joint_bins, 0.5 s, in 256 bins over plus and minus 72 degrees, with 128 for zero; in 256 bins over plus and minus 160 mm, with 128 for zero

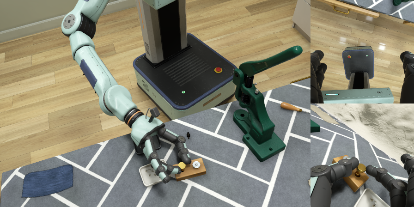R joints 85 100 87 79 -60 17 -3, 748 -573 57, 96 17 -22, 25 -89 38, 50, tips 0 -18 175, 15 91 178, -15 18 176. L joints -45 38 -8 81 -37 88 107, 525 -86 380, 0 0 -100, 0 -100 0, 152, tips 0 92 177, 15 -91 178, -15 -91 178. Torso joints 519. Camera 1074 -784 811, -56 28 -78, 57 81 -11

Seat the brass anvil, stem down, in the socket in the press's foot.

129 118 116 139 131 110 146 59 128 128 128 128 128 128 128 128 128 128 128 128 128 128 128 128 255 128 128 128 128 128 128 128 128 128 128
